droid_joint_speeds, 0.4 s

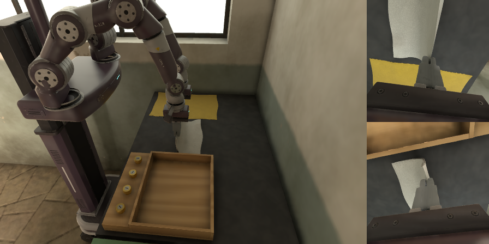R joints -14 38 26 96 0 20 -76, 431 -96 103, 0 0 -100, -100 0 0, 2. L joints -18 25 53 75 0 27 108, 427 72 102, -1 1 -100, -100 0 1, 2. Torso joints 805. Base. Camera 542 -785 687, -10 79 -61, 99 11 -2

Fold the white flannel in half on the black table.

[-0.11, 0.13, 0.35, 0.18, 0.06, -0.66, 0.04, 1.00, -0.14, 0.07, 0.35, 0.17, 0.00, -0.60, 0.14, 1.00, 0.000, 0.000, 0.000, 0.000]
